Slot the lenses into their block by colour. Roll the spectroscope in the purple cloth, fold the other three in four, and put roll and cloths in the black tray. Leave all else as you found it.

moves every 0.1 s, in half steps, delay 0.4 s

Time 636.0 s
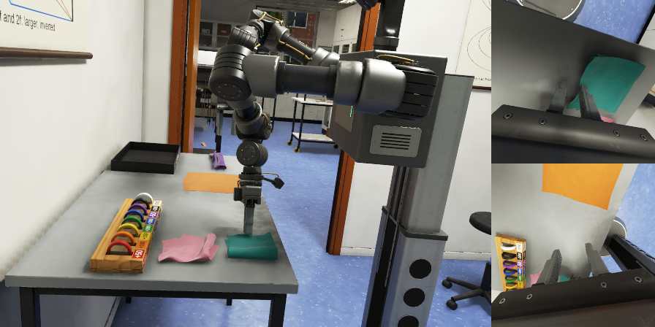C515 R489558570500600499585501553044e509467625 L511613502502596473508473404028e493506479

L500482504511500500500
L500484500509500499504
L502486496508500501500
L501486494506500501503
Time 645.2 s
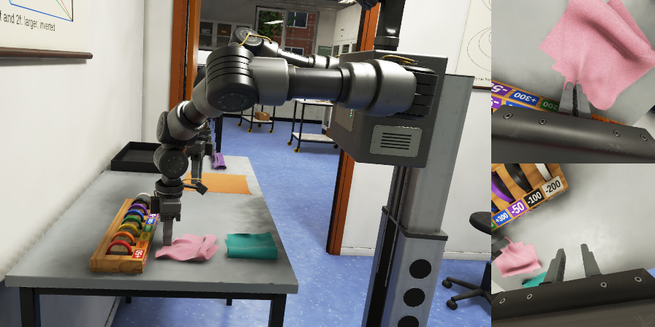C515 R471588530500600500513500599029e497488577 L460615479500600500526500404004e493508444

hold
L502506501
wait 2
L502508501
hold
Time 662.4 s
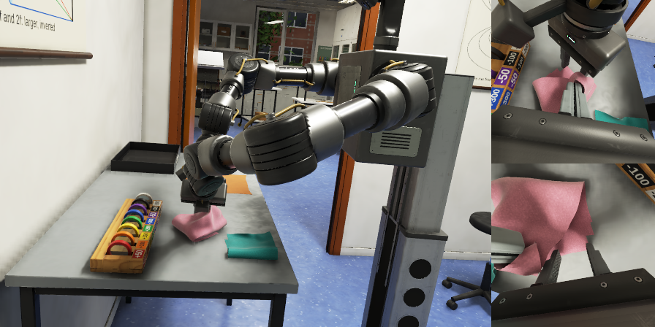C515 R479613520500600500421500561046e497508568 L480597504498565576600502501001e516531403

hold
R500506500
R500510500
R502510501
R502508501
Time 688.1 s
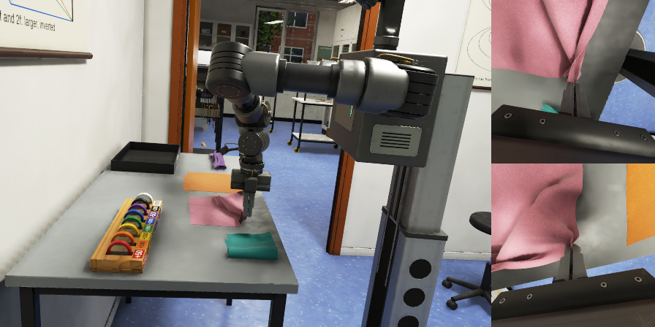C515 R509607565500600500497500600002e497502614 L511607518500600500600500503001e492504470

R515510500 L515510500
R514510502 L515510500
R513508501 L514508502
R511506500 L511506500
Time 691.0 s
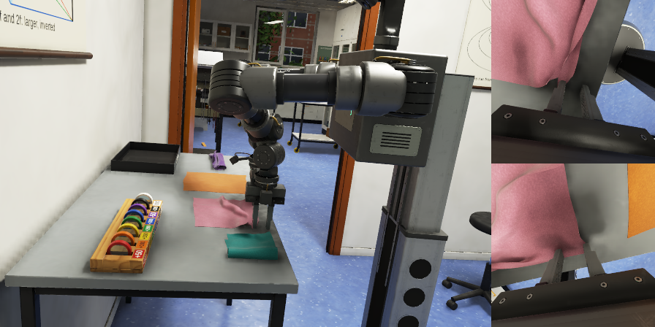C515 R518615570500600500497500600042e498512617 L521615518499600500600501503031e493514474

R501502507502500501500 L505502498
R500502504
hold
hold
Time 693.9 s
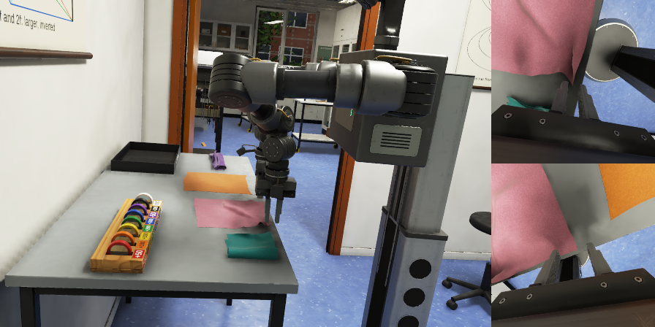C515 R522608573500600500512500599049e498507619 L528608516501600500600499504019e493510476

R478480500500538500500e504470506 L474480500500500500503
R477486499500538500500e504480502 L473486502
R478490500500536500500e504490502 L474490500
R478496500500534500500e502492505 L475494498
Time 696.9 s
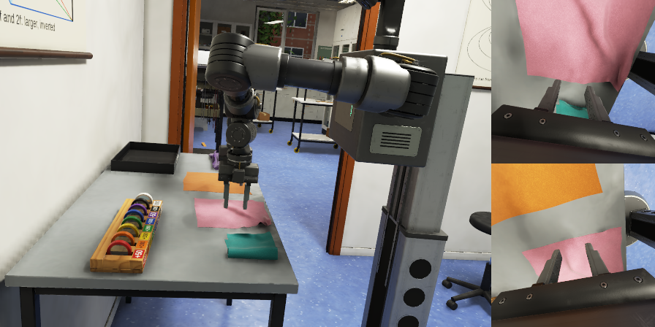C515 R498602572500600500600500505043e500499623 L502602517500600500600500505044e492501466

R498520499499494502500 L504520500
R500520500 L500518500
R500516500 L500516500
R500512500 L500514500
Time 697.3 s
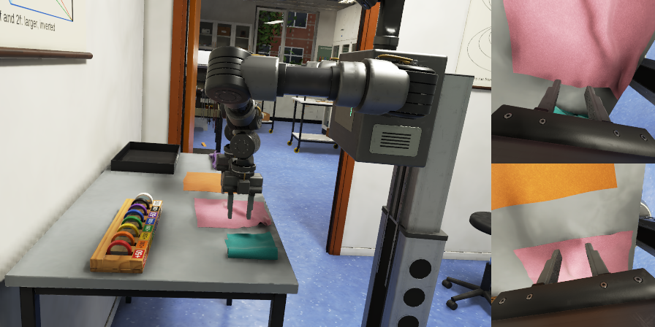C515 R496609570500600500599500514043e498504620 L505609516500600500599500514044e492507466

R501508498
hold
hold
hold
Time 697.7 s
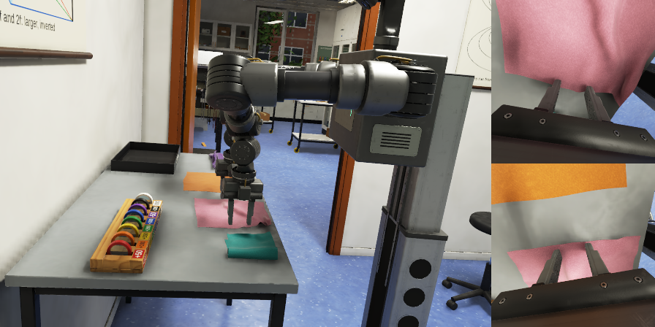C515 R496613570500600500599500517043e498508619 L505613516500600500599500516044e492511466

hold
L500502500
R500504500 L500506500
R500510500 L501510498
R500510500 L500510500
R500506500 L500508500
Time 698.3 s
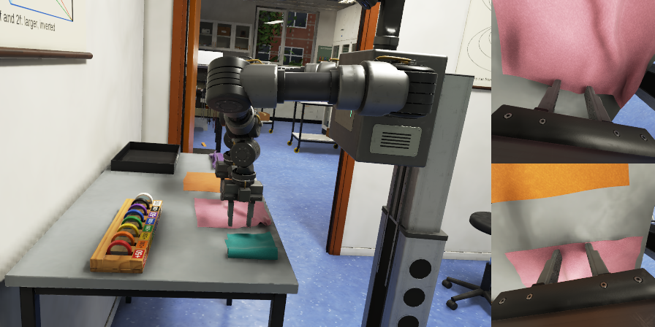C515 R496614570500600500599500517043e498509619 L505614516500600500599500516044e492512466

L500508500500500500497
L500506500
hold
R500506500500500500496 L500506500500500500497
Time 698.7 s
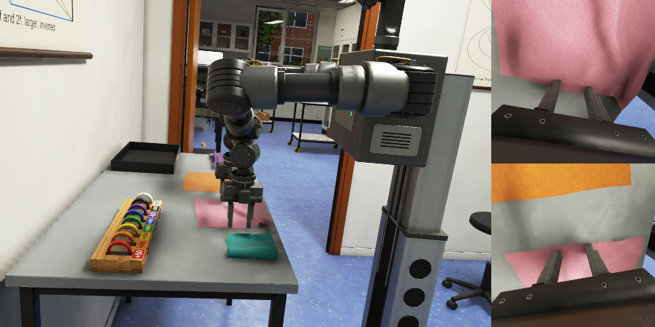C515 R496615570500600500599500517043e498509619 L505615516500600500599500516044e492513466

R500504500
R500504500500500500496 L500504500
R500504500500500500497
hold
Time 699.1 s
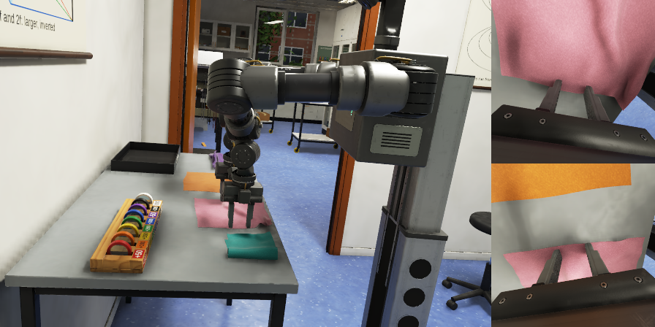C515 R496615570500600500599500517043e498509619 L505615516500600500599500516041e492513466

hold
R500504500500500500497 L500506500500500500496
hold
R500506500
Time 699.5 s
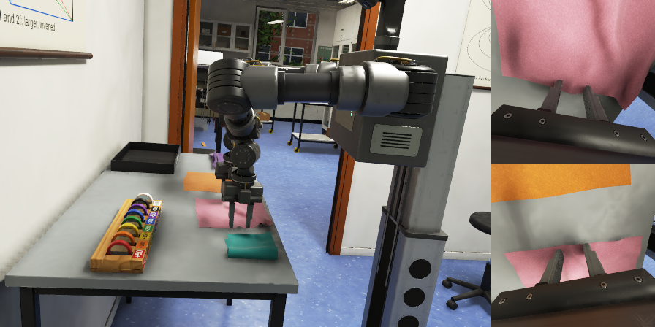C515 R496615570500600500599500517036e498509619 L505615516500600500599500516038e492513466

L498504499
R500504500500500500496 L498504499500500500496
L498506499
R499506502500500500496 L500506500500500500495
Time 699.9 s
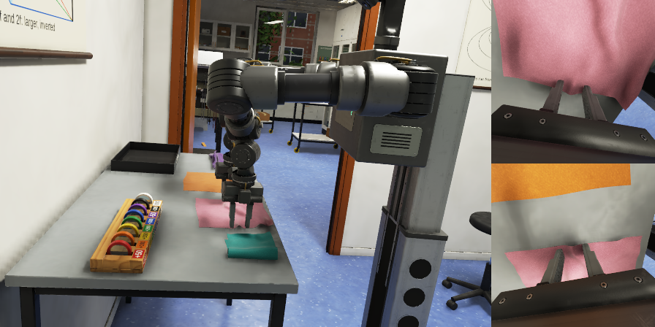C515 R496615570500600500599500517034e498509619 L505615516500600500599500516034e492513466

hold
R499504502500500500496 L500504500500500500496
hold
R500506500500500500497 L498506499
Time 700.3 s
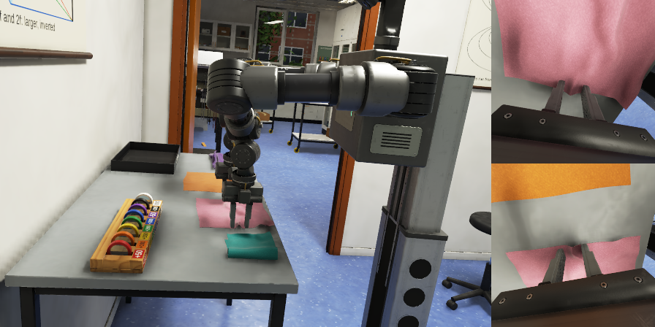C515 R496615570500600500599500517030e498509619 L505615516500600500599500516031e492513466

hold
R500504500500500500497 L498506499500500500495
hold
R498506499500500500497 L498504499500498500496
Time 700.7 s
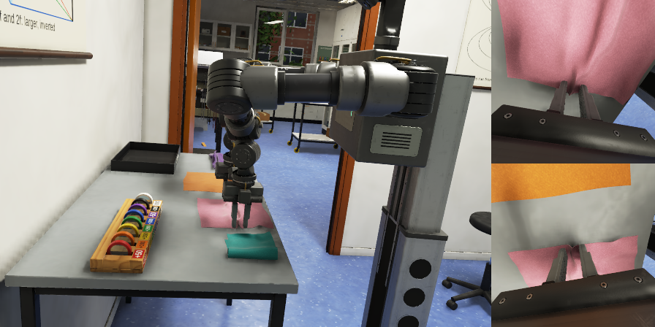C515 R496615570500600500599500517022e498509619 L505615516500600501599500516022e492513466

hold
R500506500500500500497 L500506500
R500504500
R499504502500500500494 L500506500500500500493
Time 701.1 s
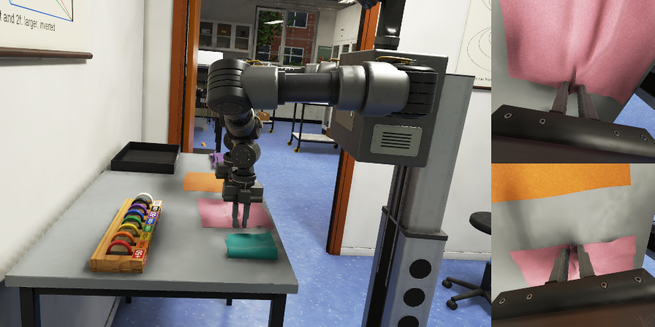C515 R496615570500600500599500517017e498510619 L505615516500600501599500516017e492513466

R499506502500500500494 L500506500501500498493
hold
R500504500 L501504498
L501504498500500500495
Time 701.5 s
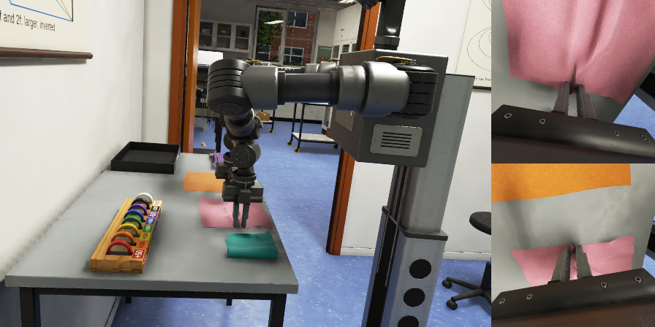C515 R496615570500600500599500517011e498510619 L505615516500600501599500517014e492513466

R500506500 L500506500
hold
R500504500
hold
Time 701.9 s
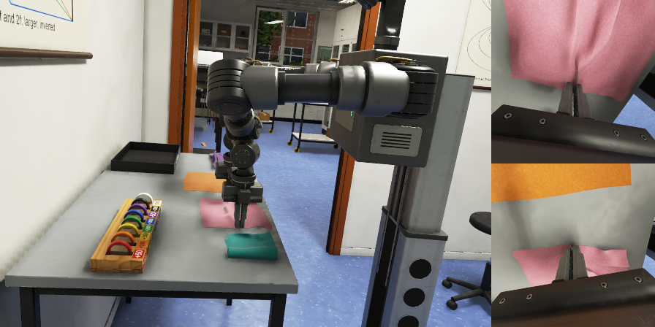C515 R496615570500600500599500517003e498510619 L505615516500600501599500517005e492513466

hold
R500506500 L500504500
hold
hold
R500504500 L500506500
hold
hold
R500506500
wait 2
R500504500
L500504500
R500506500
L500506500
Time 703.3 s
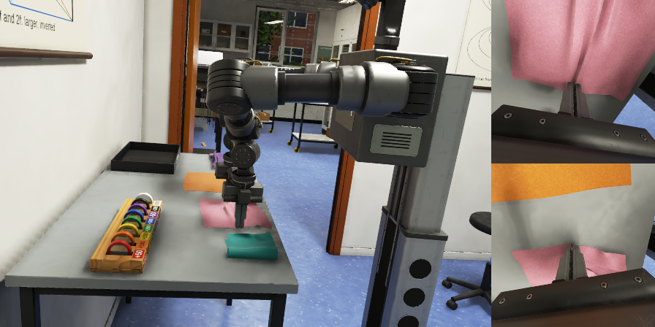C515 R496615570500600500599500517003e498510619 L505615516500600501599500517002e492513466

hold
R500504500
hold
hold
R500506500 L500504500
hold
hold
R500504500 L500506500
hold
hold
R500506500
hold
hold
hold
R500504500 L500504500
hold
L500506500
R500506500
hold
hold
R500504500
L500504500
R500506500
L500506500
hold
R500504500
hold
hold
R500506500 L500504500
hold
hold
R500504500 L500506500
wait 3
R497496501 L496496498
R494486499 L492486499498500499500
R490474498 L487474499
R489466500 L487466499
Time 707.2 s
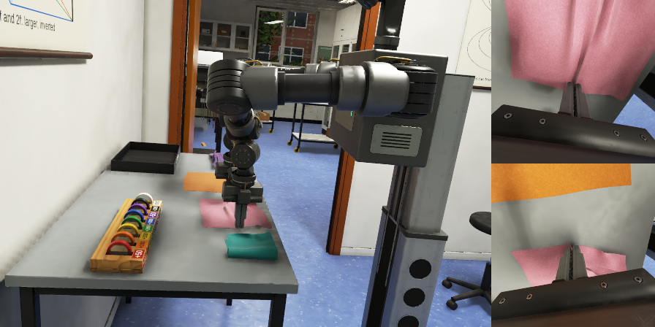C515 R496615570500600500599500517003e498510619 L505615516500600501599500517002e492513466

R489464500 L487462499500502500500
R486466498 L485466500
R481472498499502502500 L477470499499502502500
R475476498 L473476497
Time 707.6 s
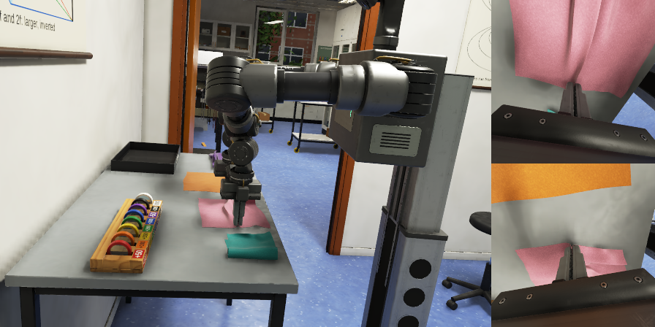C515 R495612570500600500599500517002e498507619 L503612516500600500599500517002e492511466

R472478499499502502500 L468478497498502504500
R471478496500502504500 L467480497499502506500
R468478497499502506500 L467480497499502506500
R468480497499502506500 L467480497499502506500
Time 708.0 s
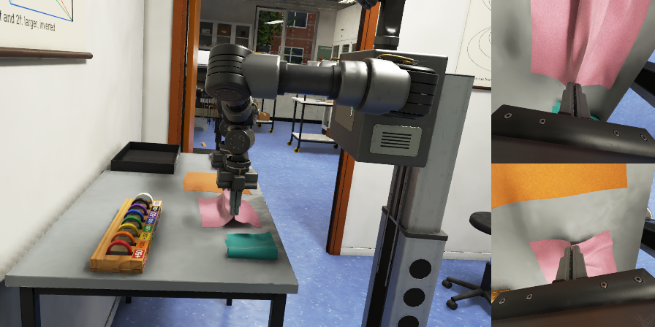C515 R491605570499600500599501516002e498502620 L500605516500600500599500515002e492505464

R468480497500502504500 L467482497
R468480497498502504500e501480494 L467482497498502504500e502478501
R468480497498502506500 L465480496498502506500e502476501
R468480497499502506500 L466480499499502506500e502482501
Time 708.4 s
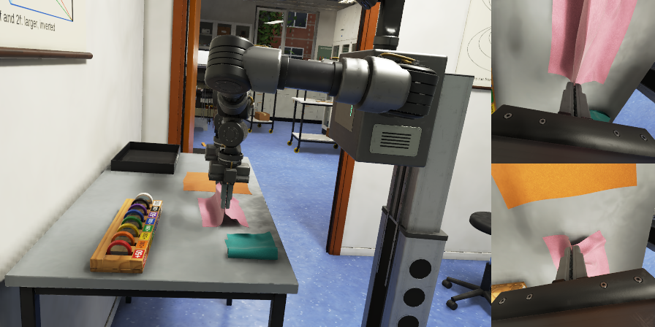C515 R485600569496600500599504515002e499499620 L493600515496600499599504514002e492501463

R468480497499502506500 L466480499499502506500e502486501
R467480497499502506500 L465482496499502506500e503482499
R465482496499504508500 L464484498499502506500
R465484496498504510500 L464484498499502508500
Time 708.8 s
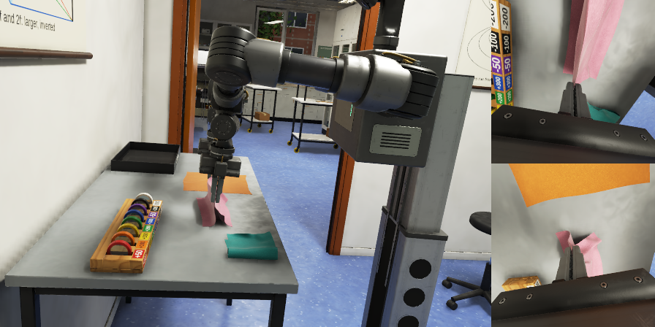C515 R478596569493600499599507513002e499495619 L485596515493600498599507513002e492496463

R464484498500502511500 L462484497500502511500
R464484498500502511500 L462486497500504511500
R465486496500502511500 L462488497498504510500
R465486496500502511500 L462486497498502510500
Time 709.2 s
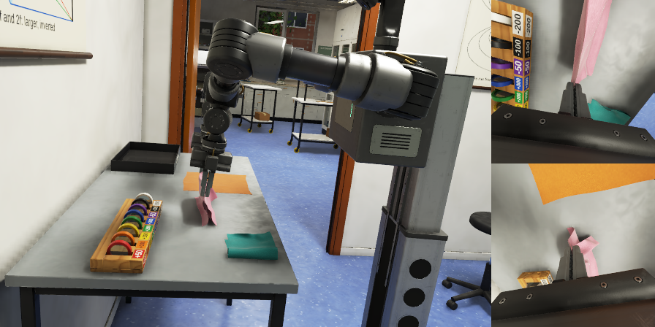C515 R471592568488599499599512511002e499492618 L478592514489599498599511511002e493493463

R464484498500502511500 L462486497500502511500
R466486499497504512500 L462486497500502511500
R475490498497504512500 L465486496500502511500
R483496499500502511500 L468488497498502510500
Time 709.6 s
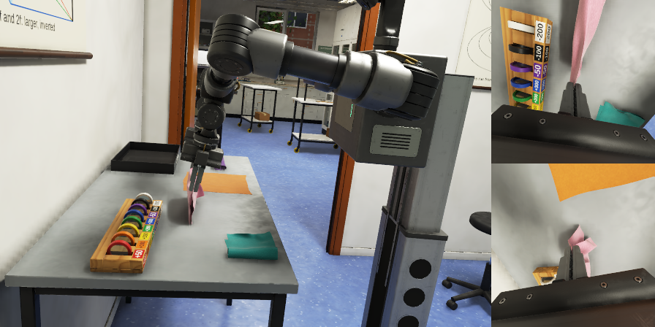C515 R463589567480598498598520509002e499491617 L469589514481598498598519509002e493491463

L481494498
R498500499499500502500
hold
hold
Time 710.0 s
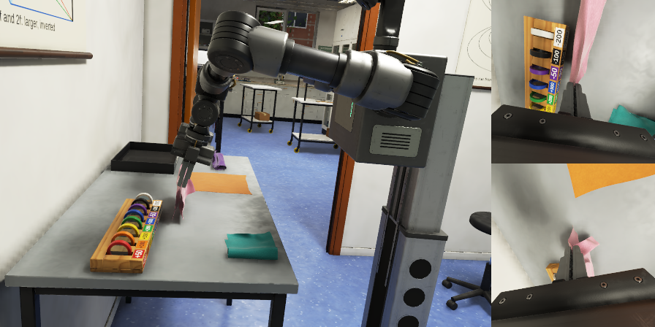C515 R456586567472596498596528507002e499491617 L461586513474597498596526507002e493490463

hold
R503502499
R511510500500500504500 L504506500500500504500
R519518502501500509500 L509512499501500509500
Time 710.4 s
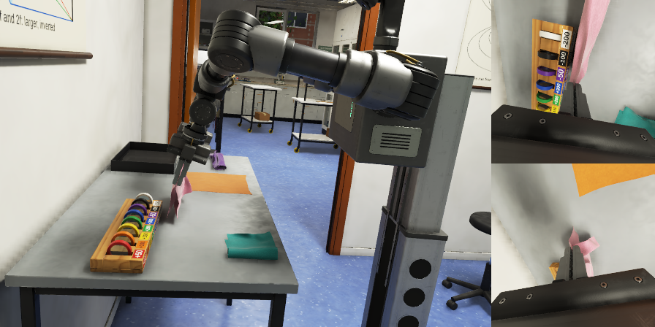C515 R455586567469595498595531507002e499491617 L459585513472596497596528507002e493489464

R523522503500500511500 L517518501500502511500
R525522502498500510500e501512509 L523522501499502513500
R527524503499500508500e500508504 L527524503500500511500
R525524502499500506500e500514504 L527524503499500508500e498510514
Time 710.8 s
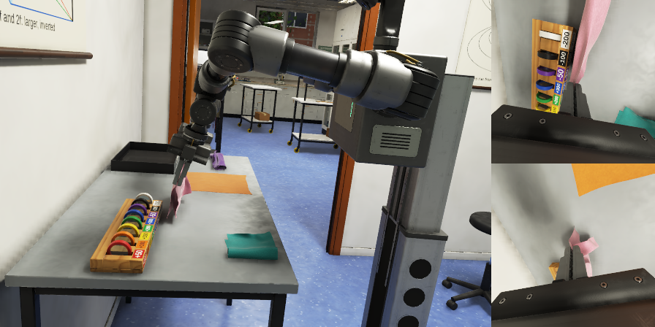C515 R456587567468595498595532507002e499491618 L459586513471596497595529507002e493490464

R526524500499500506500 L528526501499500506500e498514519
R525522502499500506500 L528524501499500506500
R527524503499500506500 L528524501499500506500
R527522503499500506500 L527524503499500506500
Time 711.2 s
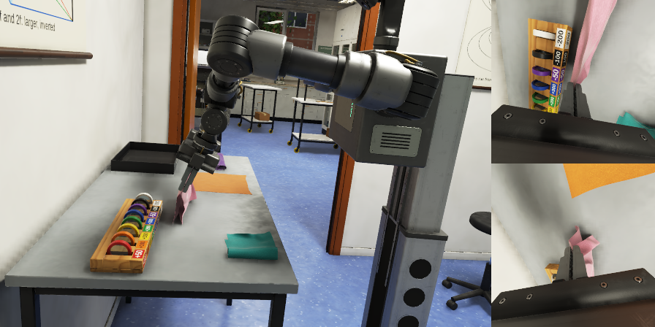C515 R461591567461592497592539506002e499494620 L463590513463593498593537506002e493492464

R528522501499500506500 L528526501499500506500
R528524501500500504500 L528524501499500506500
R525524502500500504500 L528524501499500506500
R527526503 L527526503
